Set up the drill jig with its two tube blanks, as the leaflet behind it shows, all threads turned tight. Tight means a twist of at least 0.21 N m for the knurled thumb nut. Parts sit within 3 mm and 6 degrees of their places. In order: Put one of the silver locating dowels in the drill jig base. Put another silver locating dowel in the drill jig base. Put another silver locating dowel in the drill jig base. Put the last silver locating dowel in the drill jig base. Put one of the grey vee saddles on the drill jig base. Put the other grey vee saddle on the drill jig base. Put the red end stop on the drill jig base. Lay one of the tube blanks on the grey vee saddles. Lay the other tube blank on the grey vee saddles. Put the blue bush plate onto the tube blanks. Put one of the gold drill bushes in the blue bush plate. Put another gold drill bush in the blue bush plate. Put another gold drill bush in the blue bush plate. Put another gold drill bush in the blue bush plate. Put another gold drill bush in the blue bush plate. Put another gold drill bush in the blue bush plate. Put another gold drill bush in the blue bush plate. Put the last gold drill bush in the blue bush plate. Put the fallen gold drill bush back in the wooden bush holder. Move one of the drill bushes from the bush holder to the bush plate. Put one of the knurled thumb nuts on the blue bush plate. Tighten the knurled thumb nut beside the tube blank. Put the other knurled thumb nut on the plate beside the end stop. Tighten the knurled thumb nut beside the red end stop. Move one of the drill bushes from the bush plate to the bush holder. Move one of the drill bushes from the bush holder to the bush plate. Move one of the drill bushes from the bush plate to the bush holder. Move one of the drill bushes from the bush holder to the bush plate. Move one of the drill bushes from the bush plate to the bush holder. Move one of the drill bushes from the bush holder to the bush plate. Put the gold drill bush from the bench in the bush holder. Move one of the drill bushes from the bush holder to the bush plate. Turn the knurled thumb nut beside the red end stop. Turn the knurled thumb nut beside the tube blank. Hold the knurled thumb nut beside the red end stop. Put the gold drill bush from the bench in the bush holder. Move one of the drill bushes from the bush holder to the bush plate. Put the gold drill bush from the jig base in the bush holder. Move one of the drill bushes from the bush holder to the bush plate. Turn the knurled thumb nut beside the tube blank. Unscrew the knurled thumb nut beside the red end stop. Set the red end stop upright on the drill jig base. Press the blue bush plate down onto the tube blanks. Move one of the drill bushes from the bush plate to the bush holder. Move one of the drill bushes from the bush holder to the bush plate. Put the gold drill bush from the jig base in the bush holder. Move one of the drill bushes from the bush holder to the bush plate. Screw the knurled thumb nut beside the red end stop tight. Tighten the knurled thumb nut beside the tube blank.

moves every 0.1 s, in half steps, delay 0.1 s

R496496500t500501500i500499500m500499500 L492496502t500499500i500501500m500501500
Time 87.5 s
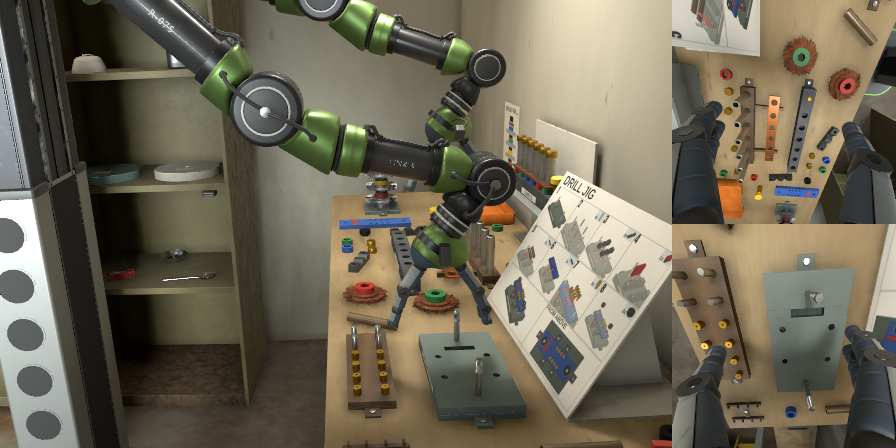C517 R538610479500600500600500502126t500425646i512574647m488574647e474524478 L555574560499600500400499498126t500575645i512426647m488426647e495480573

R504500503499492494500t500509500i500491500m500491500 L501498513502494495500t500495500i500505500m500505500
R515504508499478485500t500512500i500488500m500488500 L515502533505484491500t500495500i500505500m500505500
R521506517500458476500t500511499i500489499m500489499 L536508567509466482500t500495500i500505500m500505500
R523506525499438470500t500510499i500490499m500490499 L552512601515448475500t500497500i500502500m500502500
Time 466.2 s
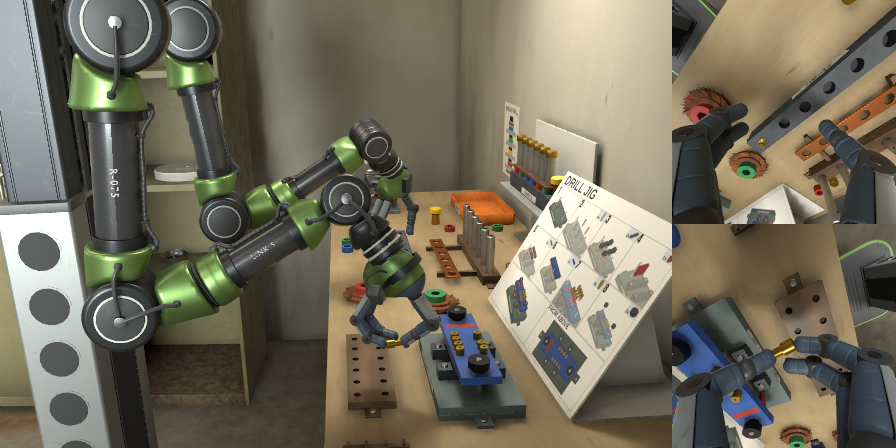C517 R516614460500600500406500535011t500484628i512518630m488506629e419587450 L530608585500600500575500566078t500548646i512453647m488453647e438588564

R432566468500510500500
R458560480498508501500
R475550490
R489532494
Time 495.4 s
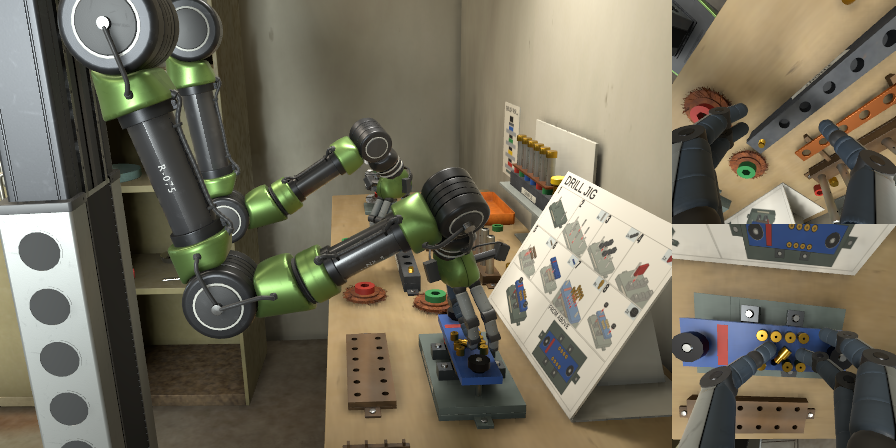C517 R548612467524597495518490402033t500483645i512546646m488520647e457585453 L530608585500600500575500566078t500548646i512453647m488453647e438588564

hold
hold
Rt500500501
hold
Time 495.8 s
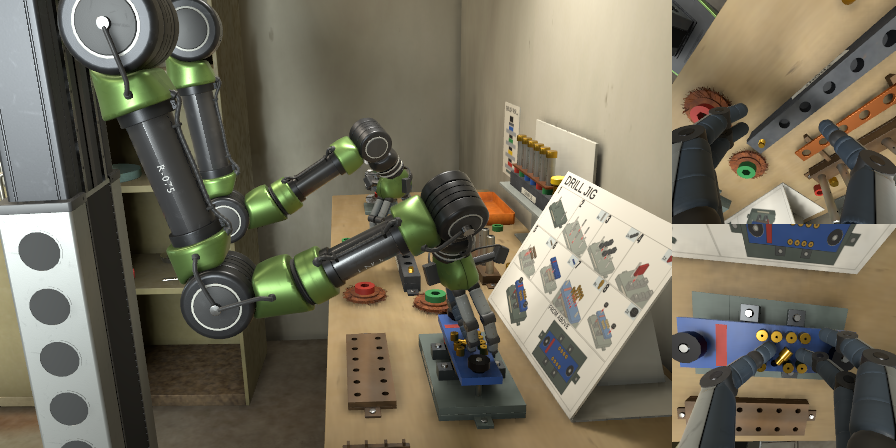C517 R548613467524597495518490402033t500483645i512546646m488520647e456585453 L530608585500600500575500566078t500548646i512453647m488453647e438588564

R499500498t500499501
hold
Rt500498500
Rt500501500m500496500
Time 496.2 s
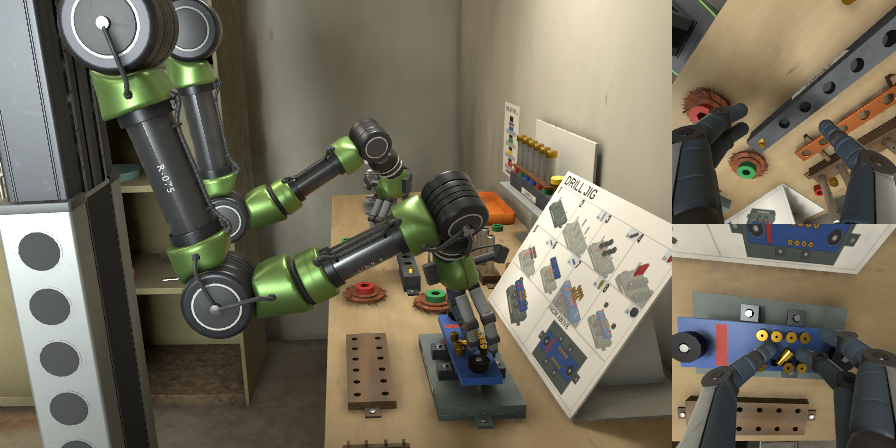C517 R548613467524597495518490402033t500483646i512546646m488520647e456585453 L530608585500600500575500566078t500548646i512453647m488453647e438588564

Rt500503500
Rt500504499m500496500
Rt500504499m500496499
Rm500496499
Rt500501500m500496499
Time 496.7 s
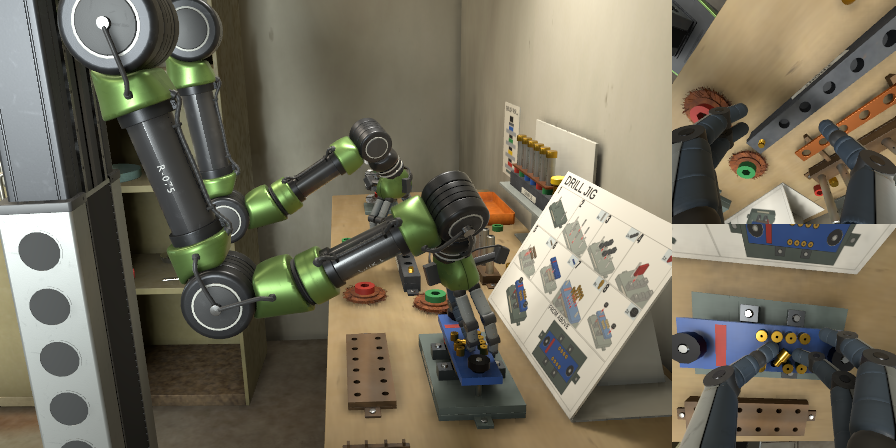C517 R548613467524597495518490402027t500486645i512546646m488515647e456585453 L530609585500600500575500566078t500548646i512453647m488453647e438588564

Rt500498500m500496499
Rt500495501m500496499
Rt500493501m500496499
Rt500493502m500496499
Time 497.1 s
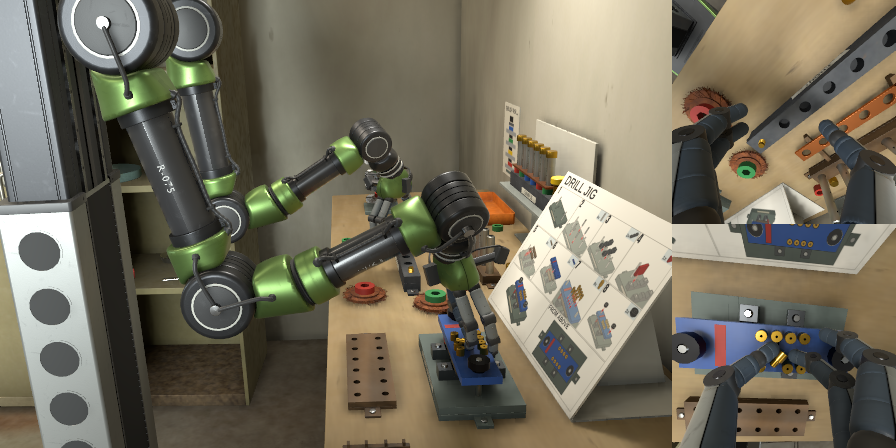C517 R548613467524597495518490402026t500485645i512546646m488511646e456585453 L530608585500600500575500566078t500548646i512453647m488453647e438588564

R498500501t500494502m500496499
Rt500497502m500496499
Rt500500501m500496499
Rt500502500
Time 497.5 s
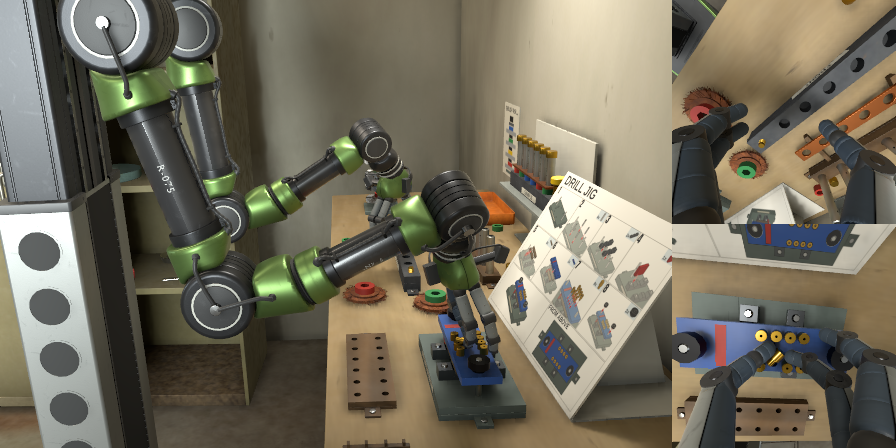C517 R548613467524597495518490402028t500482646i512546646m488507645e456585453 L530608585500600500575500566078t500548646i512453647m488453647e438588564

Rt500504499m500497499
Rt500505499m500497500
Rt500506498m500494497
Rm500494497
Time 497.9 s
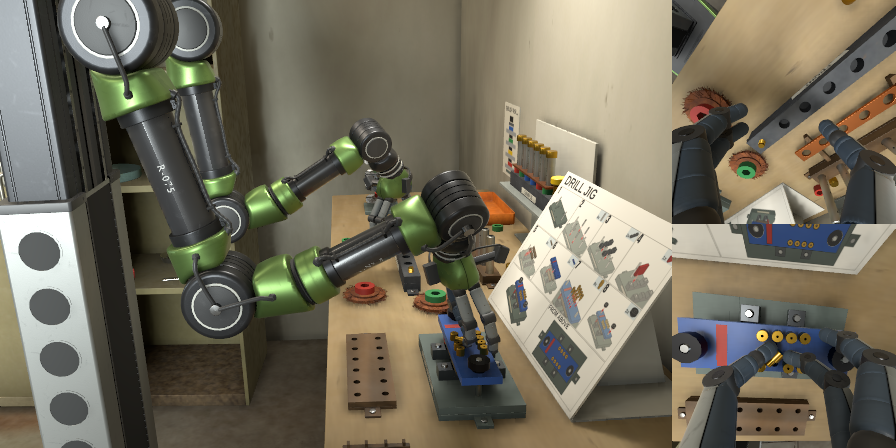C517 R548613467524597495518490402024t500484646i512546646m488506645e456585453 L530609585500600500575500566078t500548646i512453647m488453647e438588564

Rt500504498
Rt500503498
Rt500501498
Rt500501499
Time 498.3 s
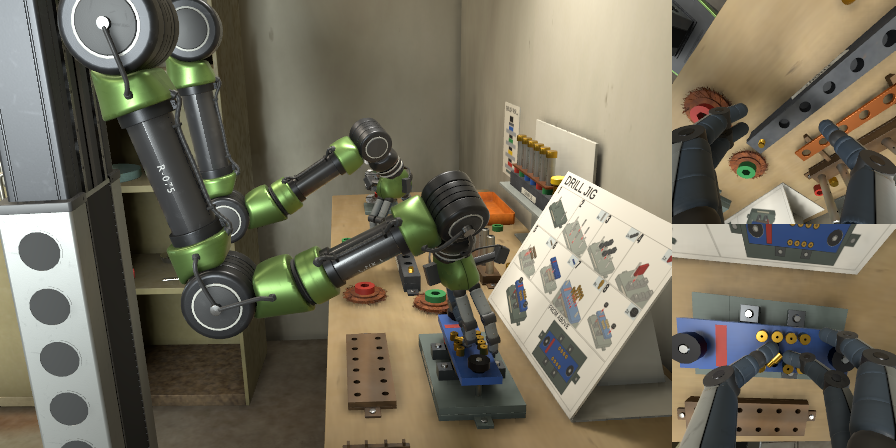C517 R548613467524597495518490402023t500485645i512546646m488505644e456585453 L530608585500600500575500566078t500548646i512453647m488453647e438588564

Rt500501500m500494497
hold
hold
hold
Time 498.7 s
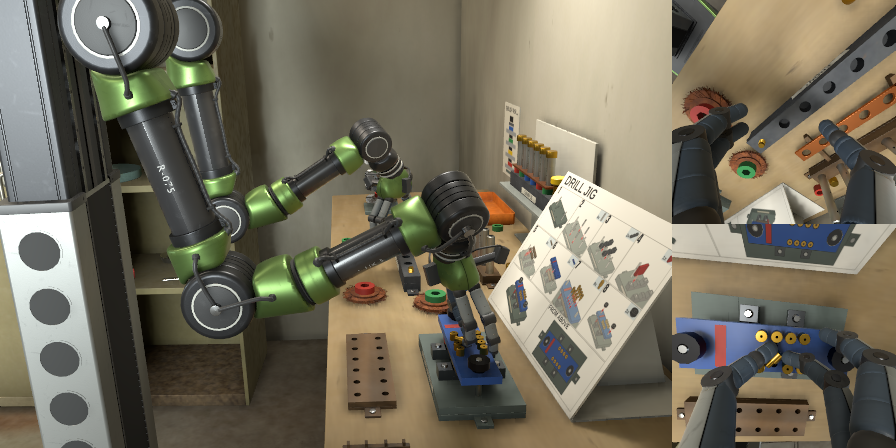C517 R548613467524597495518490402024t500484645i512546646m488504643e456585453 L530608585500600500575500566078t500548646i512453647m488453647e438588564

R497498499
hold
R498498496
R499496498
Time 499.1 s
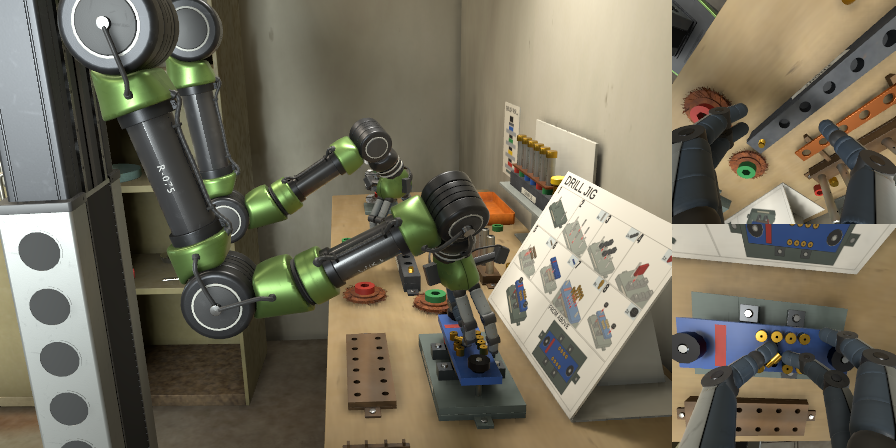C517 R548613467524597495518490402024t500484645i512546646m488504643e456585453 L530608585500600500575500566078t500548646i512453647m488453647e438588564

R497490499
R497486499
R497482499t500500501m500497498
R498482501m500497498
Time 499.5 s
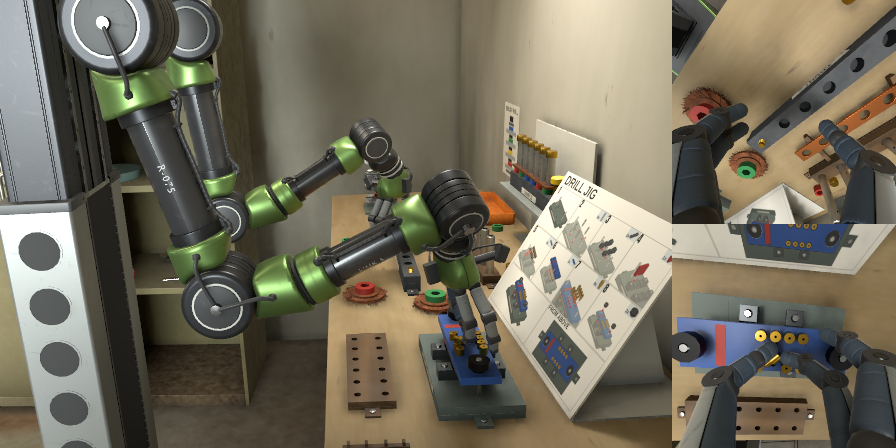C517 R548612466524597495518490402022t500485645i512546646m488502643e457585453 L530608585500600500575500566078t500548646i512453647m488453647e438588564

R498480501m500499499
R498482501m500501500
R497486499t500500499
Rm500501501
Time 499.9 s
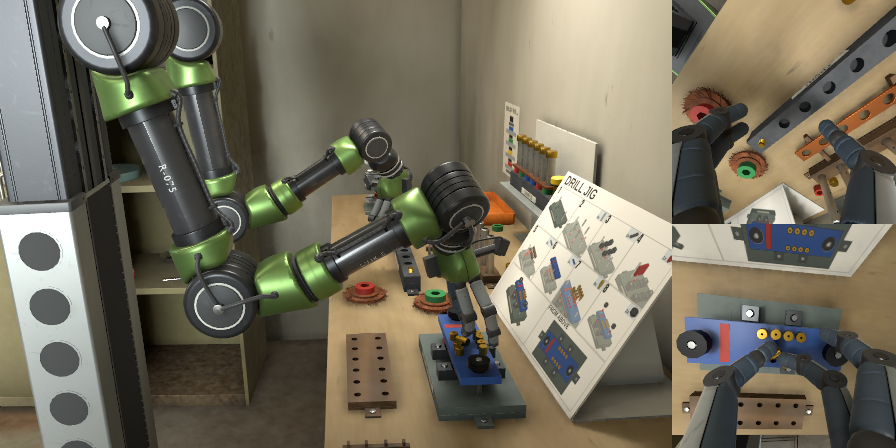C517 R548609467524597495518490402022t500484646i512546646m488500641e457585453 L530608585500600500575500566078t500548646i512453647m488453647e438588564

hold
hold
hold
hold
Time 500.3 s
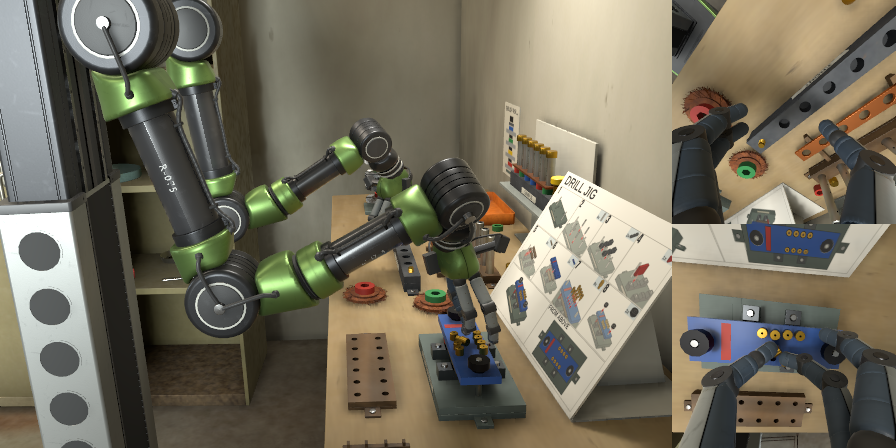C517 R548609466524597495518490402022t500484645i512546646m488501642e458585453 L530608585500600500575500566078t500548646i512453647m488453647e438588564

hold
R511488506503490492500t500487500i500482500m500527505
R528476509508476483500t500484500i500485500m500529505
R552464517510458469500m500525503
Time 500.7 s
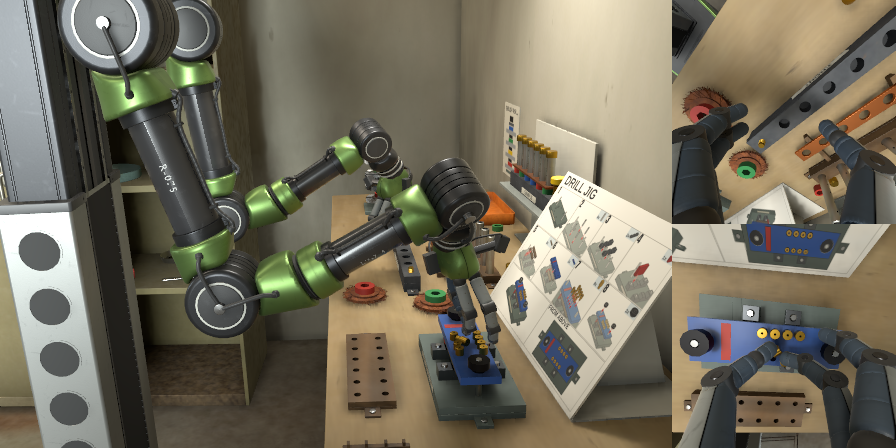C517 R548608467525597495519490402026t500481645i512542647m488506643e458585453 L530608585500600500575500566078t500548646i512453647m488453647e438588564

R572460526511442457500
R583464531503432450500
R584468533494428445500t500499500
R579476531483428446500
